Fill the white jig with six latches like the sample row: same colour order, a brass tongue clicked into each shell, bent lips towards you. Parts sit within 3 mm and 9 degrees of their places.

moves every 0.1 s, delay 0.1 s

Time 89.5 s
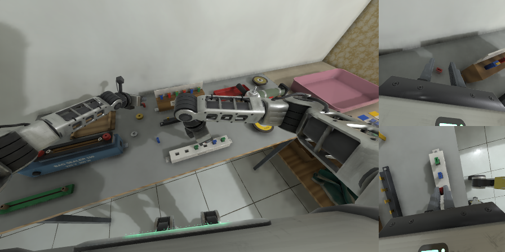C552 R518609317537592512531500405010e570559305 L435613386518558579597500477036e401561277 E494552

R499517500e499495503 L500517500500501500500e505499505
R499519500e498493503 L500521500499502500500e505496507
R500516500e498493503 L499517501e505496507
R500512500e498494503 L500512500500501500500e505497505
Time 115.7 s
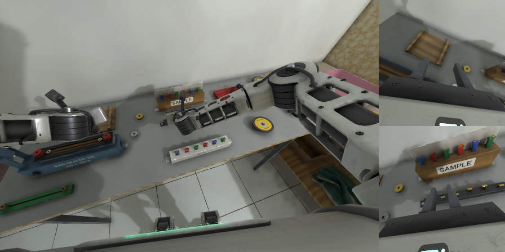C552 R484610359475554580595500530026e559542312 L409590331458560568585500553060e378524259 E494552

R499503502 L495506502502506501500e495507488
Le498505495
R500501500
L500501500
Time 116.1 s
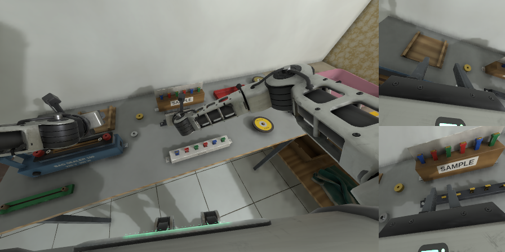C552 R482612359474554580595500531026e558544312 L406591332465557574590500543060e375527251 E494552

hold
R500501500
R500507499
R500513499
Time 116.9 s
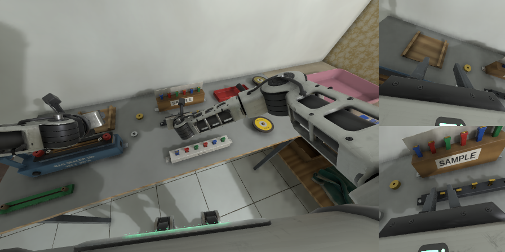C552 R482617359474554580595500531026e557547311 L406592332465557574590500543060e375527252 E494552

R500503500
hold
hold
R500500500
R500495499
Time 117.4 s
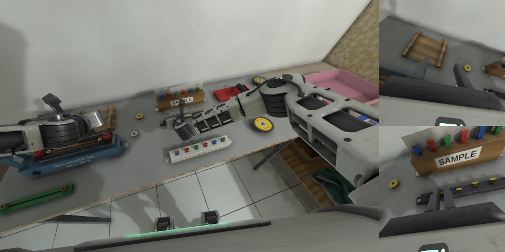C552 R482618359474554580595500531011e556548311 L406592332465557574590500543060e375527252 E494552

R501488497
R504478490499500500500e508482504
R507473479
R512477461498500499500
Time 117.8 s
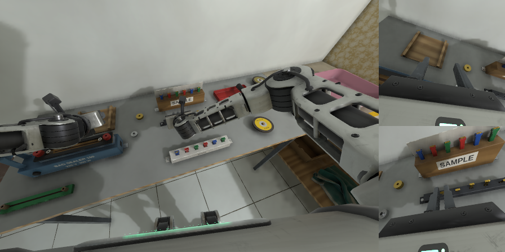C552 R483612355474555579595500531011e558545312 L406592332465557574590500543060e375528252 E494552

R517484447497500499500 L500500500
R520489439496500499500
R520493438497500499500e508501499
R518497445497500499500
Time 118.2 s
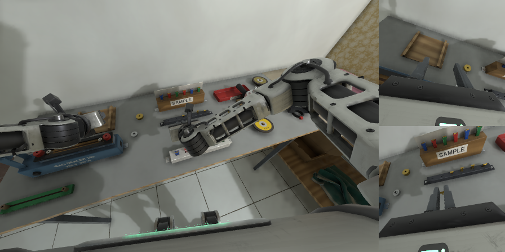C552 R491605332474559577595501532011e565540312 L406592332465557574590500543060e375527252 E494552

R515499454497500499500
R510503467
R506505480499500499500
R502506491
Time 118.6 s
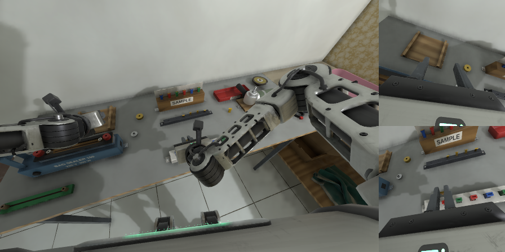C552 R497605315475562575595500532011e566543311 L406592332465557574590500543060e375527252 E494552

R501506497
hold
R500501500
hold
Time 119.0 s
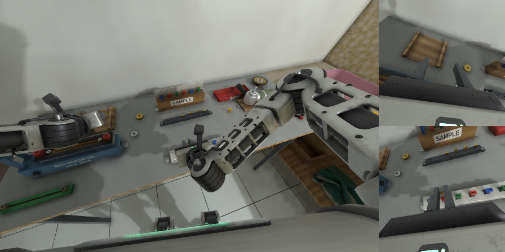C552 R497607313475562574595500532011e565545311 L406592332465557574590500543060e375527252 E494552

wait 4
R500502497
R500504494
R500505495
R500505497
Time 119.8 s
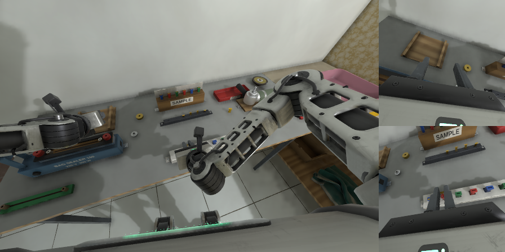C552 R497608312475562574595500532011e565546311 L406592332465557574590500543060e375527252 E494552

R500505499
R500505500
R500506500
R500506500
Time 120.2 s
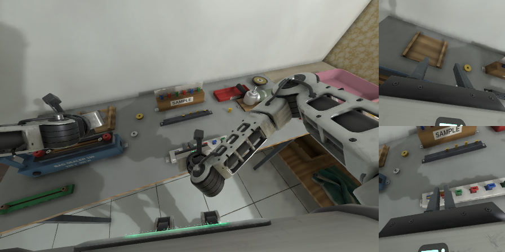C552 R497610311475562575595500532011e564548311 L406592332465557574590500543060e375527252 E494552

R500504500
R500502500
hold
hold
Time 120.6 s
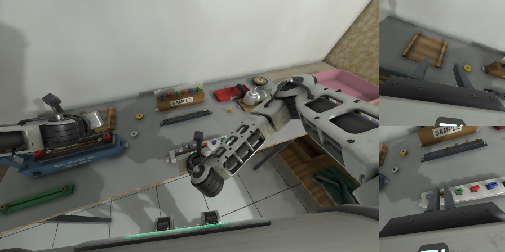C552 R497612311475562574595500532011e564549310 L406592332465557574590500543060e375527252 E494552

R500503500
R500506500
R500506501
R500504501500500500510
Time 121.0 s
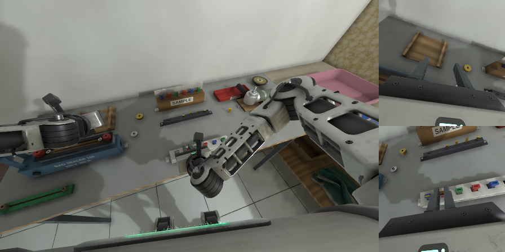C552 R497613311475562574595500532011e564550310 L406592332465557574590500543060e375527252 E494552

R500502500
hold
hold
hold
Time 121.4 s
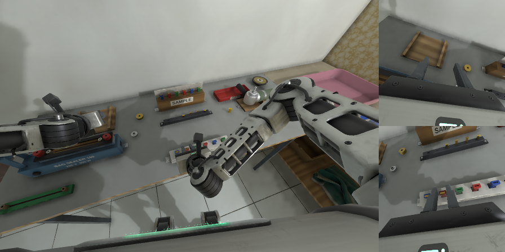C552 R497614312475562575595500532021e564550310 L406592332465557574590500543060e375527252 E494552

R500498500
R500495500
R500495500
R500496500500500500479
hold
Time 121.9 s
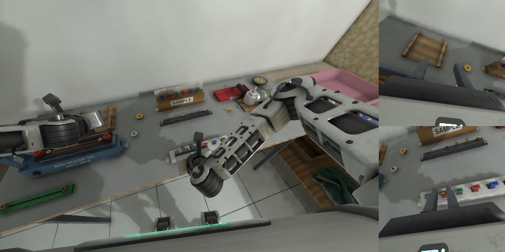C552 R497613311475562574595500532021e564550310 L406592332465557574590500543060e375527252 E494552

hold
hold
hold
R500503500
R500506500
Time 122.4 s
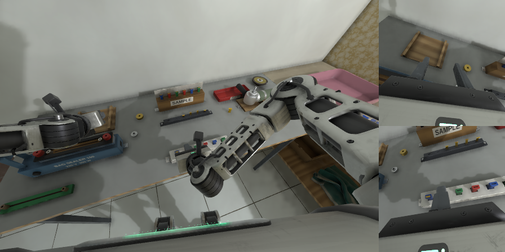C552 R497612311475562574595500532000e564549310 L406592332465557574590500543060e375527252 E494552

R500507500
R500507499
R500508499
R501510499
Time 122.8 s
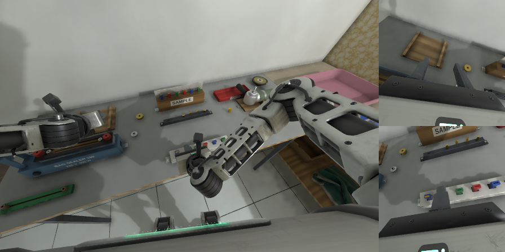C552 R497614312475561575595500532000e564551310 L406592332465557574590500543060e375527252 E494552

R502511499
R502512499
hold
hold
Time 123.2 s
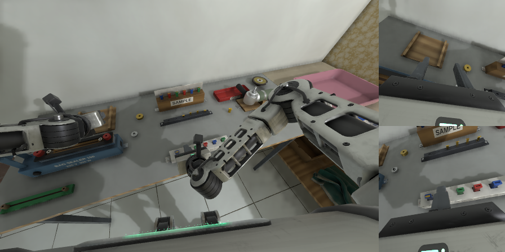C552 R497614312474560576595501532000e563552310 L406592332465557574590500543060e375527252 E494552

R503509498
R503506498
R502501500
R502497501
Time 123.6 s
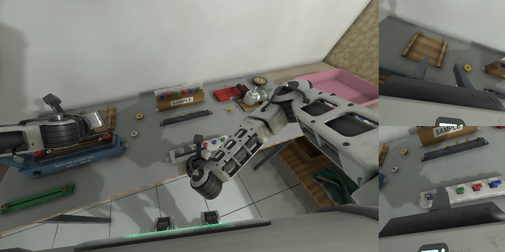C552 R497614311474560576595500532000e563551310 L406592332465557574590500543060e375527252 E494552

R500493503
R499491506500500500526
R498492518e503486503
R497495532501500501500e505483503
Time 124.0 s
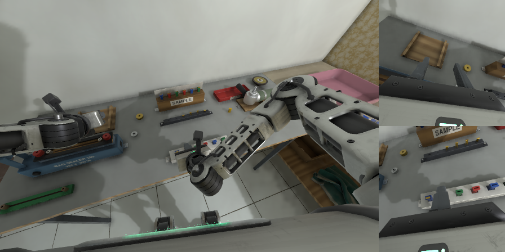C552 R497612313475562575595500532000e564549310 L406592332465557574590500543060e375527252 E494552

R496497545502501501500
R495498553503500501500
R495498558503500501500
R495499558503500501500
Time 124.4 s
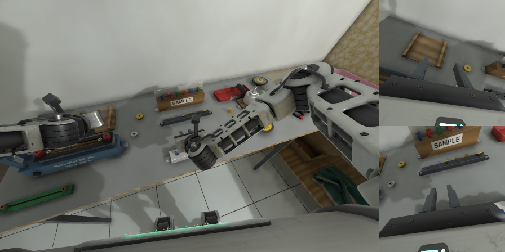C552 R495610328475560576595500531026e567542312 L406592332465557574590500543060e375527252 E494552

R495500553503500501500
R496500545
R497501534502500500500
R497501524
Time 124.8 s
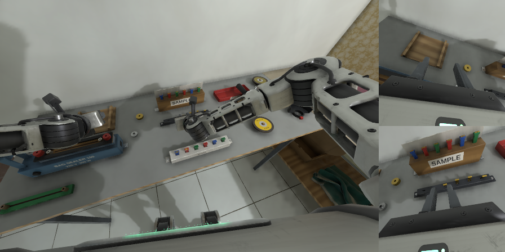C552 R493610354474556579595500531026e567540312 L406592332465557574590500543060e375527252 E494552

R498502514501500501500e495499501
R499502509
R500503505
R500504502
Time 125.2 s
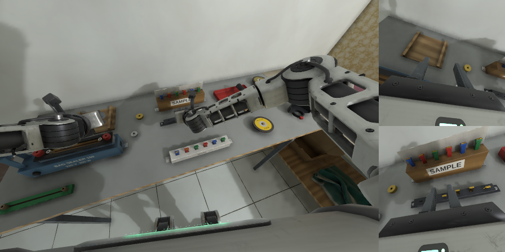C552 R492611361474554580595500531026e565539312 L406592332465557574590500543060e375527252 E494552

hold
hold
hold
R500507500
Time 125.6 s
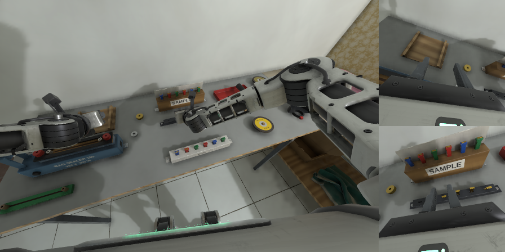C552 R492612362474554580595500531026e565540312 L406592332465557574590500543060e375527252 E494552

R500513500
R500515500500499499500
R499512500
R500509500
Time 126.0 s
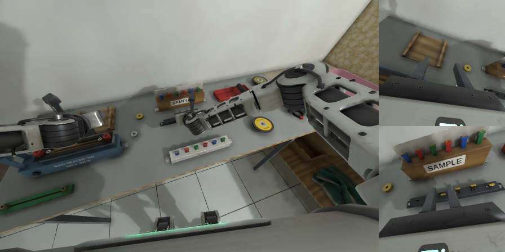C552 R492616362474555580595500531026e564543312 L406592332465557574590500543060e375527252 E494552

R500506499500500500474
R500503500
hold
hold
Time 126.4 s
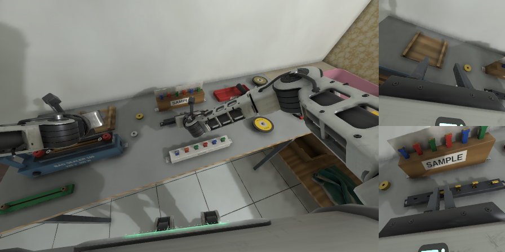C552 R492619362474554580595499531011e563545311 L406592332465557574590500543060e375527252 E494552

R500500500
R500495500
R501488498
R504478490
R507473478499500500500
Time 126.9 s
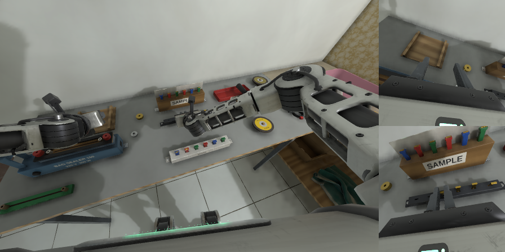C552 R492616361474555580595500531011e564543312 L406592332465557574590500543060e375527252 E494552

R512476461498500499500
R517484447497500499500e519488498
R521490439497500499500e517494497
R521494439497500499500
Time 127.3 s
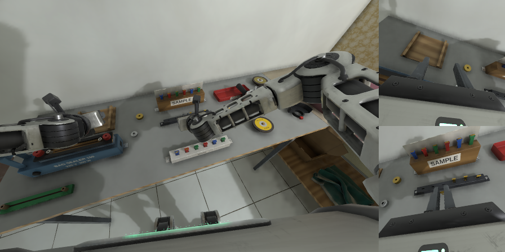C552 R497606346474557578595500532011e572537312 L406592332465557574590500543060e375527252 E494552

R519497445497501499500
R515500454497501499500
R511503467498500499500
R507505480
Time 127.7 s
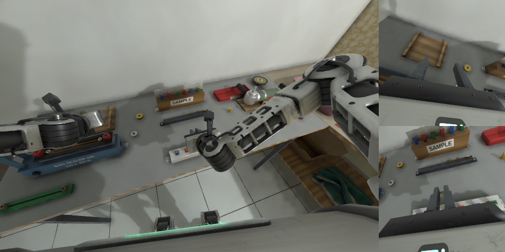C552 R505604324475560576595500531011e576539310 L406591332465557574590500543060e375527252 E494552

R503506490
R500506496
R500504499499500500500
hold
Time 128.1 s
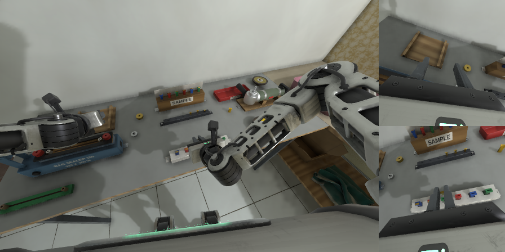C552 R507606317475561575595500532011e576542310 L406591332465557574590500543060e375527251 E494552

hold
hold
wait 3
R500502497
R500505494
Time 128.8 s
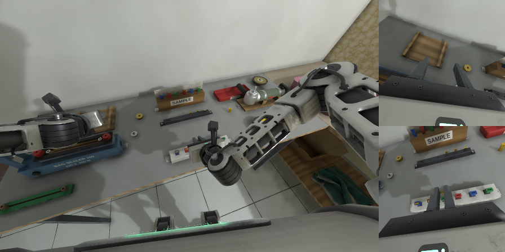C552 R507607317475562575595500532011e577542310 L406591332465557574590500543060e375527251 E494552

R500505495
R500505498
R500505499
R500505499e502506498
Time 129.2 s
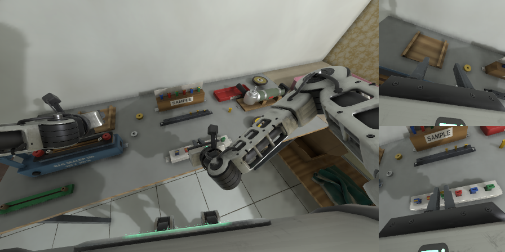C552 R507609315475562575595500532011e576544309 L406591332465557574590500543060e375527251 E494552

R500506500e504511495
R500506500e505510496
R500504500e502505498
Re501502499
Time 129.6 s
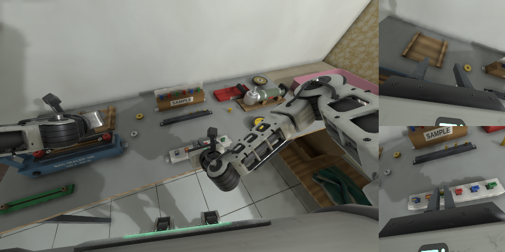C552 R507611315475562575595500531011e577547308 L406592332465557574590500543060e375527252 E494552

hold
hold
R500503500
R500506500
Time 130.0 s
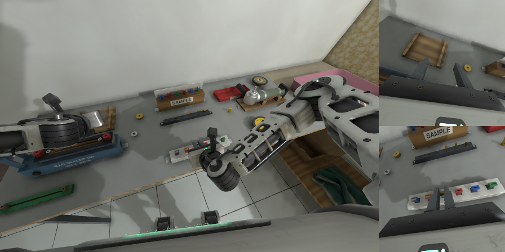C552 R507612315475562575595500532011e577548308 L406592332465557574590500543060e375527252 E494552

R500506500
R500504500500500500510
hold
R500501500
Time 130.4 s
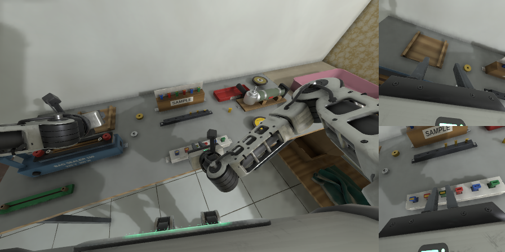C552 R507614315475562575595500531021e577549307 L406592332465557574590500543060e375527252 E494552

hold
hold
R500497500
R500495500
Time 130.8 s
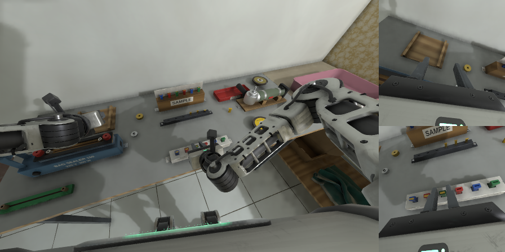C552 R507614315475562575595500531021e577549307 L406592332465557574590500543060e375527252 E494552

R500495500
R500496500500500500479
hold
hold
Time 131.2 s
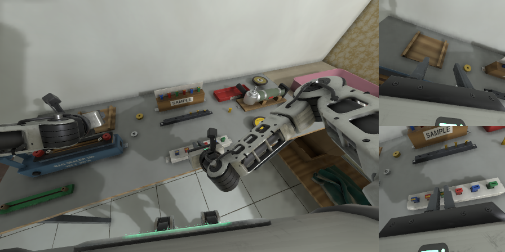C552 R507612315475562575595500532000e577548308 L406592332465557574590500543060e375527252 E494552

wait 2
R500503500
R500506500
R500508500
R500507499
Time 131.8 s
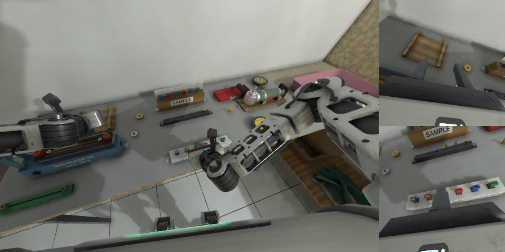C552 R507613315475562575595500531000e577549308 L406592332465557574590500543060e375527252 E494552

R500508499
R501510499e503509496
R502512499e505512494
R503512499e505511494
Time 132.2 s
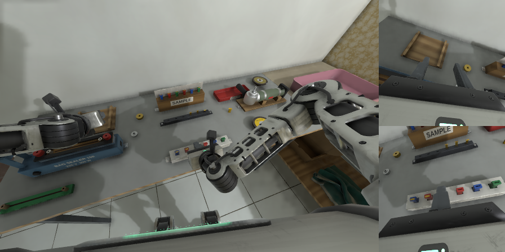C552 R507614315475560576595500532000e577551307 L406592332465557574590500543060e375527252 E494552

R503513498e503507496
R503512498e501504498
R503509499
R502506499
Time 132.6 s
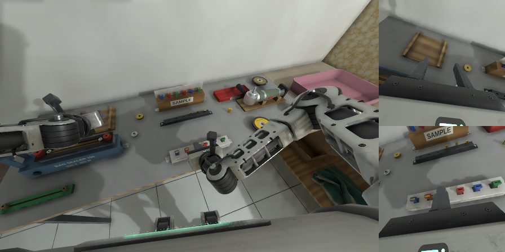C552 R507614315474559577595501532000e579553306 L406592332465557574590500543060e375527252 E494552

R502502500
R501497500
R501493503
R502490508500500500526
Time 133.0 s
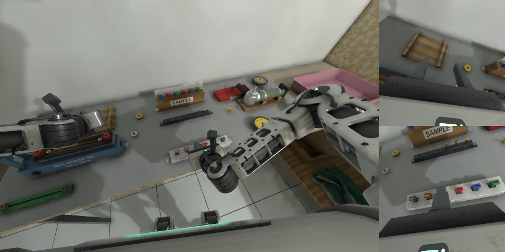C552 R507614315475561575595500531000e579552306 L406592332465557574590500543060e375527252 E494552

R505492521501500500500
R509495536
R512497549502500501500
R514498558503500501500
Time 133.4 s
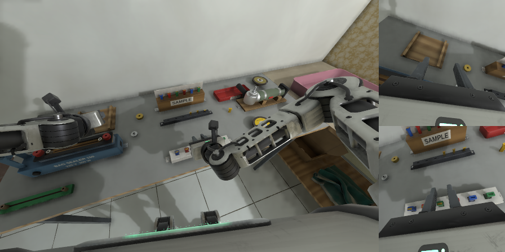C552 R509610324475561575595500531026e584546306 L406592332465557574590500543060e375527252 E494552

R515499561503500501500e512481498
R515499561502500501500e507485499
R514499558502500501500e503490500
R513500552503500501500
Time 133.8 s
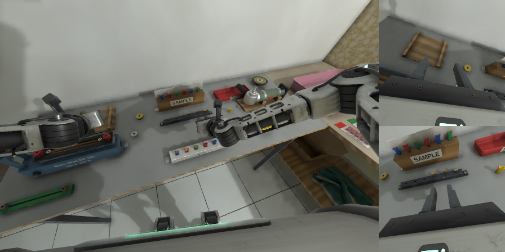C552 R515610349475557578595500531026e590539305 L406592332465557574590500543060e375527252 E494552

R510501540
R507502528501500500500
R504501519
R502502512
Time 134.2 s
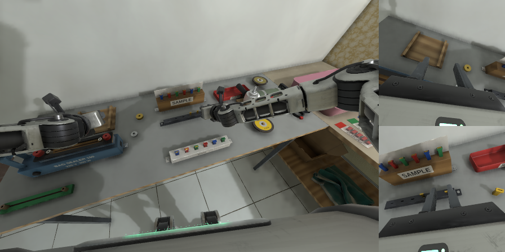C552 R520610368474555579595500531026e589538305 L406592332465557574590500543060e375527252 E494552

R501503506
R501504502
hold
hold
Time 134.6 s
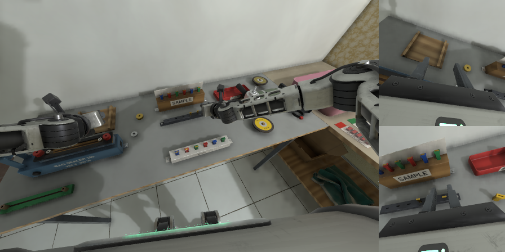C552 R520611371474555580595500531026e588538306 L406592332465557574590500543060e375527252 E494552

hold
R500508500501500500500
R500514500
R500515500
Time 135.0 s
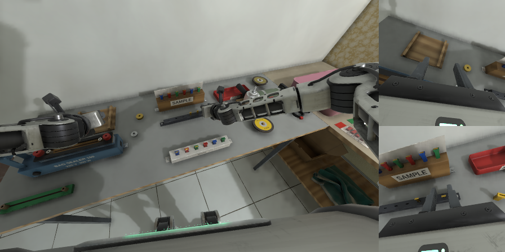C552 R520614371474554580595499531026e588539306 L406592332465557574590500543060e375527252 E494552

R499512499
R499509499500500501500
R500506500500500501474
hold
